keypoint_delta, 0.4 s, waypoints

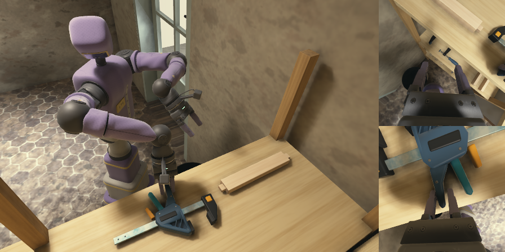R -51 640 392, 10 91 -39, -97 -1 -26, 22. L 34 574 596, 64 69 -34, -47 -1 -88, 54. Camera 1809, 2 69 73, 100 -3 0

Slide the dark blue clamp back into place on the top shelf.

R510500493474498490516498504 L500500500
